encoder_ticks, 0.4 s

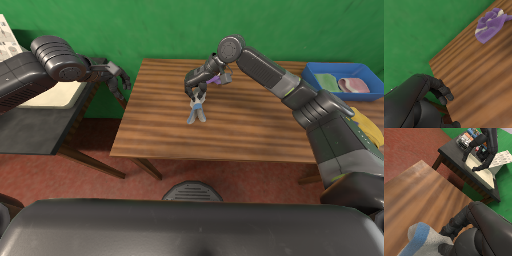R joints 71 25 -64 89 89 -73 -31, 471 1 148, 0 0 -100, 2 100 0, 3, tips 14 31 125, 24 49 125, 6 50 125, -11 43 56, -22 42 51. L joints 78 69 -71 123 62 -72 49, 455 273 190, 0 0 -100, -99 11 0, 37, tips 15 -21 124, 24 -73 125, 6 -73 125, -10 -40 66, -22 -39 60. Torso joints 294. Base. Camera 80 3 568, 50 1 -86, 2 -100 0
2855,2328,1317,3066,3055,1214,1691,3,14,31,125,24,49,125,6,50,125,-11,43,56,-22,42,51,2939,2837,1237,3442,2749,1230,2604,37,15,-21,124,24,-73,125,6,-73,125,-10,-40,66,-22,-39,60,294,0,0,2048

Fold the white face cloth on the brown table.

2858,2337,1319,3077,3047,1216,1721,0,19,68,107,18,32,117,4,34,115,-11,43,55,-22,42,51,2939,2837,1237,3442,2749,1230,2604,37,15,-21,124,24,-72,125,6,-73,125,-10,-40,66,-21,-39,59,294,0,0,2048
